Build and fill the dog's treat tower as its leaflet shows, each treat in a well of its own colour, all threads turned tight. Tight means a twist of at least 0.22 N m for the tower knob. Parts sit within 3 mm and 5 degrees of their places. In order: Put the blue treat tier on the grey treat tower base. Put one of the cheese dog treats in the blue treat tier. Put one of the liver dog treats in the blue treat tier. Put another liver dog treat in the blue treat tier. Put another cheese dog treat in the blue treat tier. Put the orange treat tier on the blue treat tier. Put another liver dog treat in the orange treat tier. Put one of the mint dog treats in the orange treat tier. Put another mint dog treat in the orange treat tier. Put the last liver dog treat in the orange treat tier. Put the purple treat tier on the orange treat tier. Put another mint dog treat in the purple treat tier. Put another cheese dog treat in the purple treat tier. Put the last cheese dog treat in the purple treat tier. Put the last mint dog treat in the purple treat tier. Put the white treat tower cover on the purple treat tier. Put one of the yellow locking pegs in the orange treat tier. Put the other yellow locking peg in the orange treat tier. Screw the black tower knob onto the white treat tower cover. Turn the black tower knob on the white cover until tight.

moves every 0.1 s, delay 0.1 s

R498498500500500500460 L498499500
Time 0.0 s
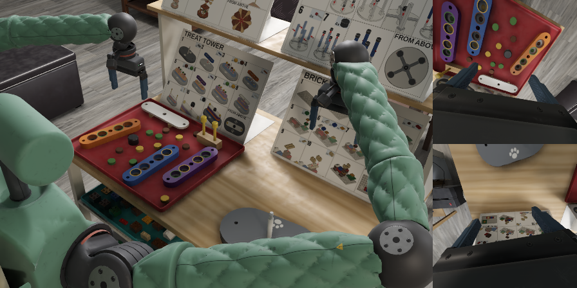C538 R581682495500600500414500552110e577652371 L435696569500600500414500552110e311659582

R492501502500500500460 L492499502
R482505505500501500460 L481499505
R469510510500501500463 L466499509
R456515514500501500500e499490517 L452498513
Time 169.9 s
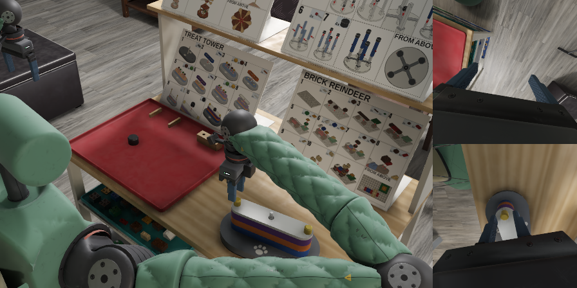C538 R516716476500600500549500587035e583670368 L342696595500600500414500552110e243695541

R467502537500497500500e498463559
R463506542500497500500e495465569
R463508542501497500516e492471570
R464508541501497500500e489475568
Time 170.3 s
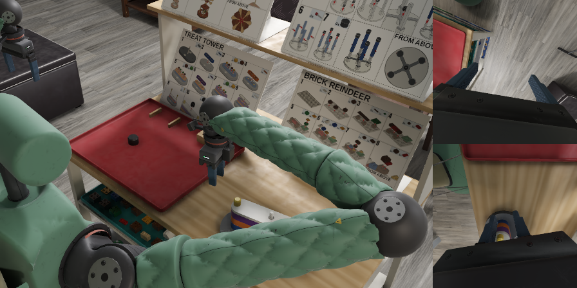C538 R503717492500600499545500589035e581655391 L342696596500600500414500552110e243695541

R463508541501497501500e486479569
R463508541501497501500e484483568
R463509541501497500500e482487568
R463509542501497500500e479490567
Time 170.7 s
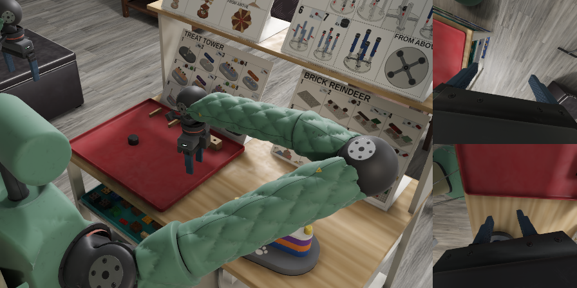C538 R487721510500600500541500591051e575645419 L342696596500600500414500552110e243695541

R463508542501497501500e476493565
R463508542501497501500e474496563
R464508542501497500500e472499561
R464508541501497500500e471502558
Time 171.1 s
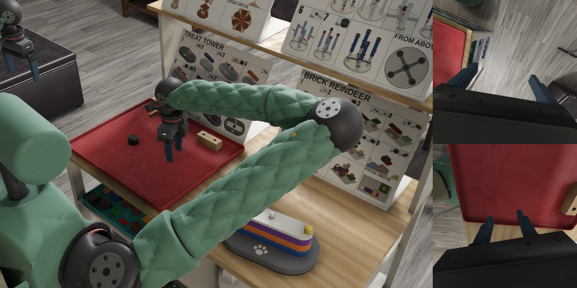C538 R471726529500600500537500593051e565641446 L342696596500600500414500552110e243695541

R463508542501497501500e469504557
R463508542501497501500e467506555
R463508543501497500500e465508554
R464508542501497500500e464510551
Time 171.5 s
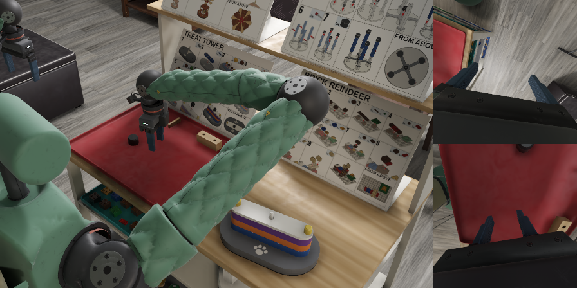C538 R455729547500600500533500594051e552641468 L342696596500600500414500552110e243695541

R464508542501497500500e464511548
R464508541501497501500e463513546
R467507538
R475505529501498500500
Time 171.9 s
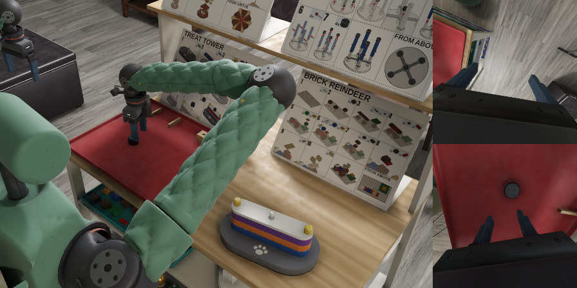C538 R439734565500600500529501596051e537644488 L342696596500600500414500552110e243695542

R483503519
R493500509
hold
R501498499
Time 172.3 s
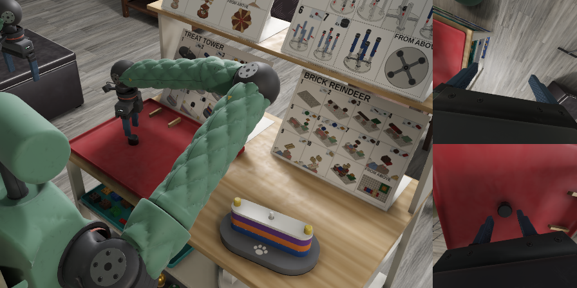C538 R432735572500600500528500596051e529647496 L342696596500600500414500552110e243695542

hold
hold
hold
R500510499
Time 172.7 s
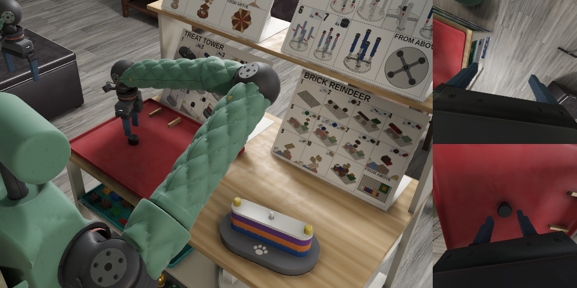C538 R432735572500600500528500596051e529647496 L342696596500600500414500552110e243695542

R499521499
R499526499
R500521499e496513510
R500512499e496509507
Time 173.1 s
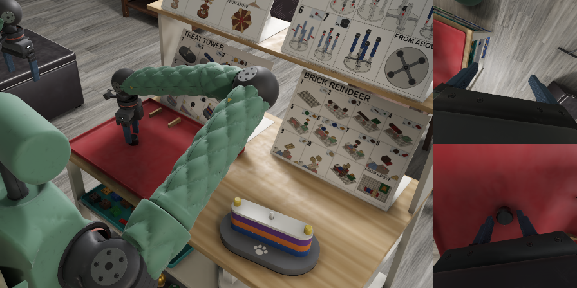C538 R432744573500600500528500596051e528650498 L342696596500600500414500552110e243695542

Re497506505
hold
R501498499500500500475
hold
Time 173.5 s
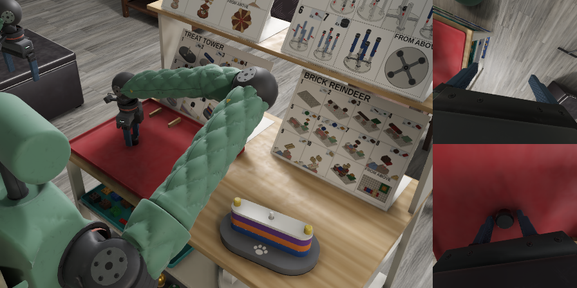C538 R432746573500600500528500596051e528651499 L342696596500600500414500552110e243695542

hold
hold
hold
hold
R501488497500499500500
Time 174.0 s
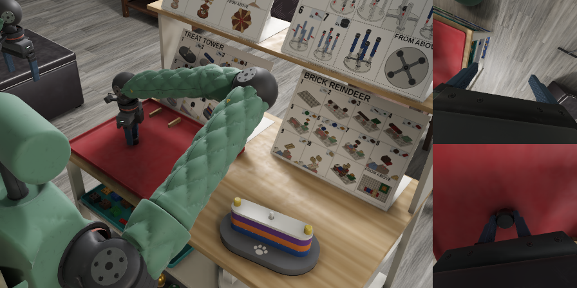C538 R432746573500600500528500596036e528652499 L342696596500600500414500552110e243695542

R504476494500498500500
R514467485500494500500
R524466474500489500500e523489475
R532471466500486501500e530492469
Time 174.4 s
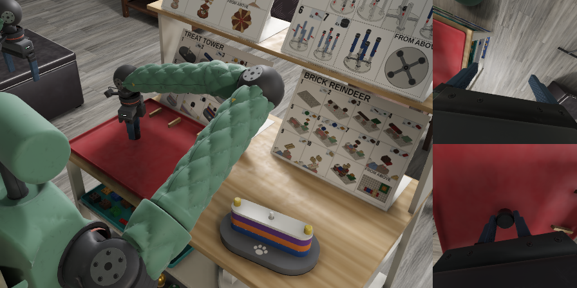C538 R436736569500600500521500598036e531648495 L342696596500600500414500552110e243695542

R536477461500484500500
R538483460500483500500
R538486459499483500500
R539488459499483500500e534507461
